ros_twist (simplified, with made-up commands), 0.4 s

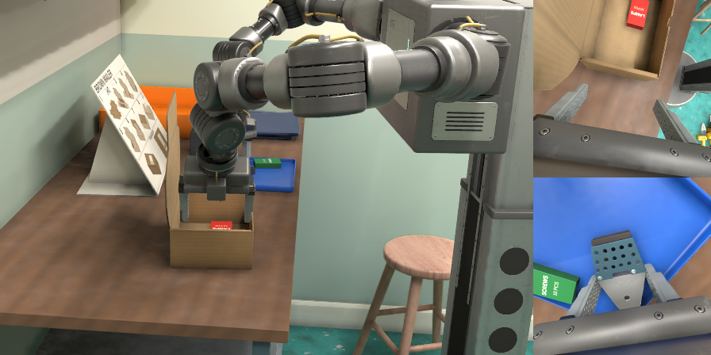R 432 -435 23, 0 0 -100, 81 59 -1, 66. L 490 205 135, -2 -42 -91, -100 4 0, 100. Base. Camera 521 1539 653, -8 -94 -32, -100 8 4

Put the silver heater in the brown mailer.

right_twist: {linear: {x: 0.011, y: 0.096, z: 0.103}, angular: {x: 0.00, y: 0.00, z: 0.02}}
right_gripper: {position: 0.063}
left_twist: {linear: {x: 0.000, y: -0.001, z: 0.001}, angular: {x: 0.00, y: 0.00, z: 0.00}}
left_gripper: {position: 0.100}
cmd_vel: {linear: {x: 0.000, y: 0.000}, angular: {z: 0.000}}
